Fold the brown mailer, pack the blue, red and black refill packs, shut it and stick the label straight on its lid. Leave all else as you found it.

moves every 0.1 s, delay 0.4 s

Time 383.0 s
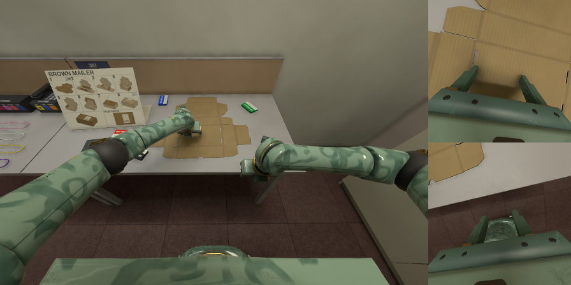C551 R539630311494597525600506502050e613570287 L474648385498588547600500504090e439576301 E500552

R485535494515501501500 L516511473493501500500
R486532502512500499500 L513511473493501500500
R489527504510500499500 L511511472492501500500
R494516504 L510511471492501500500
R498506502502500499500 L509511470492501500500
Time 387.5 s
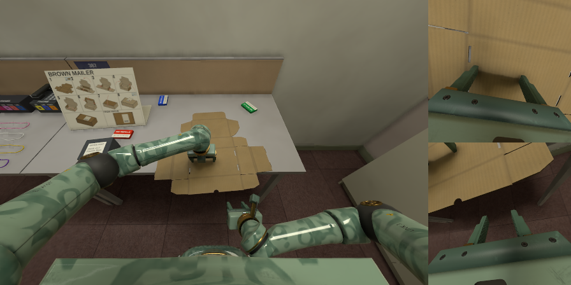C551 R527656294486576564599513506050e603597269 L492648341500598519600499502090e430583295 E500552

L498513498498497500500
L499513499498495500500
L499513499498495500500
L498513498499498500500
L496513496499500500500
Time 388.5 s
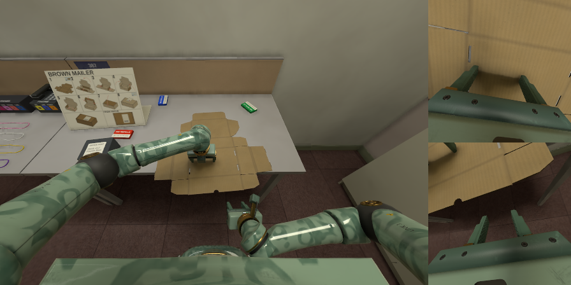C551 R527656294486576564599513506050e603597269 L492648341500598518600499503090e430583295 E500552

R496500513500498500500e498494512
R494499525500496500500e497489520 L497514498
R493492529500495500500e499487521
R495485525499496500500e501487517
R497475519e503487513
R498468516e504487510
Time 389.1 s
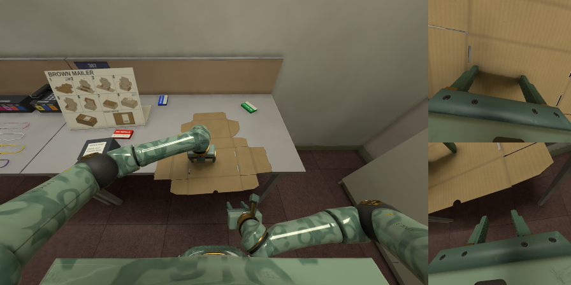C551 R526656296486576564599513507050e603596271 L492648341500598519600500501089e430584295 E500552

R497466523e502487512
R497470530e500486515 L498514497
R497477537e498486517
R497485540e496486516 Le500501499
R497496540e494488514
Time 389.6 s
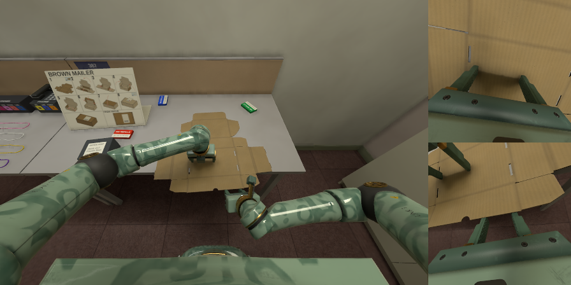C551 R524647306482577561598513513049e604589279 L492648342500598519600500501090e430583295 E500552

R497504539e493491512
R498514533e492496509
R498518526
R499512516
R500506508
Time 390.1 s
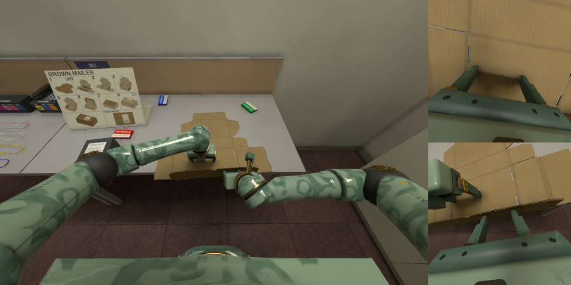C551 R522637322482576562598513513050e603582287 L492648341500598519600500501090e430583296 E500552

R501498499
R501489488
R502485477 L498514497498503500500
R502484472e508502493
R502480477e507499496
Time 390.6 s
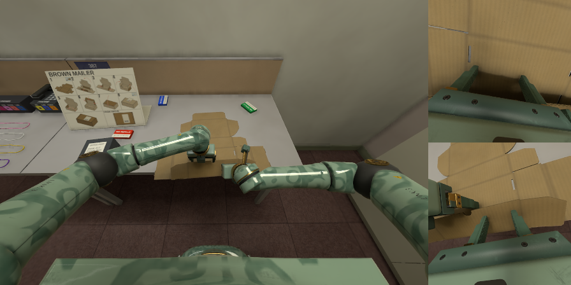C551 R522641331483577562599512512049e600581290 L492648342500598519600500502090e430583296 E500552

R502474488e506494500
R505470513499500500500e506483508
R508472537497500499500e507473514
R515481550491500498500e508467516 L498514497
R521490552485500497500e507466514
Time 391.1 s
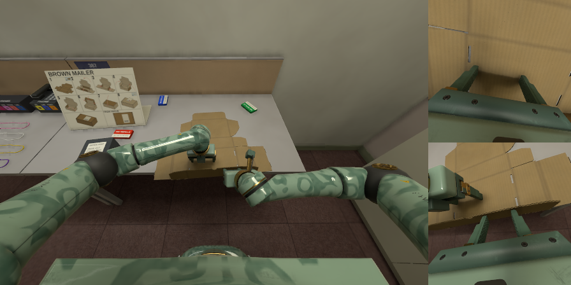C551 R523633320482576562598513513050e604581287 L492648341500598518600500502090e430582296 E500552

R526497552481500497500e503469514
R526503551480499497500
R524513548479499496500
R521520545478499496500
R517526540480500496500
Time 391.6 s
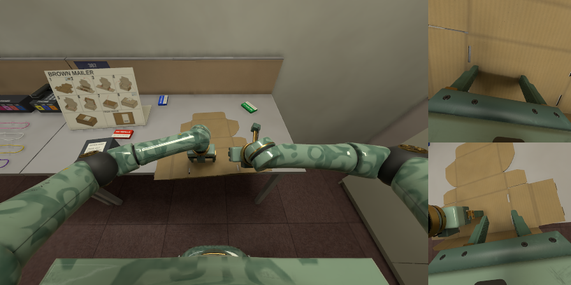C551 R529622337484583553599511512050e608568293 L492648341500598518600500502090e430582296 E500552

R514529534482500497500
R511530527485499497500
R508530520489499497500
R506531515492500497500
R503529509495500498500
